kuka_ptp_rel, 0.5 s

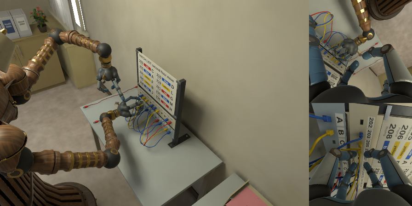R joints 1 57 -95 82 142 79 -40, 805 235 985, 99 12 6, 4 -65 76, 38, tips 0 -30 179, 28 0 179, 0 28 179, -29 0 178. L joints 53 110 -79 114 113 -91 81, 589 204 1198, -1 0 -100, -95 -30 1, 21, tips 0 21 162, 146 0 157, 0 -20 162, -146 0 158. Torso joints 322. Base. Camera 374 -921 2049, 33 68 -65, 91 -42 2

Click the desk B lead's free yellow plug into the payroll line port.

R: PTP_REL {A1 0.52, A2 -8.08, A3 8.13, A4 5.70, A5 -4.43, A6 -1.62, A7 26.26}
R: GRIP(37.2)
R: SET_thumb({thumb_x 0.0, thumb_y 0.9, thumb_z -0.6})
L: PTP_REL {A1 -0.01, A2 -0.05, A3 -0.07, A4 -0.01, A5 -0.06, A6 0.03, A7 -0.02}
L: GRIP(21.4)
